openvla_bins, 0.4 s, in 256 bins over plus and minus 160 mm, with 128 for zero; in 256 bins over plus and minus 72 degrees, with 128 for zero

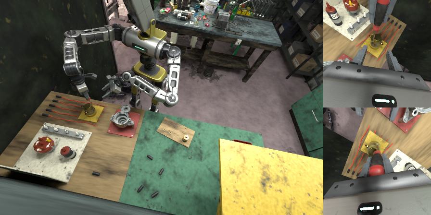R -461 -77 913, -8 55 83, 57 71 -41, 29. L -367 -93 959, -82 46 35, -24 -82 52, 56. Base. Camera 996, 9 -55 -83

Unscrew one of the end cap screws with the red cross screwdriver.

128 129 127 134 89 69 45 128 128 128 128 128 128 129 128 128 128
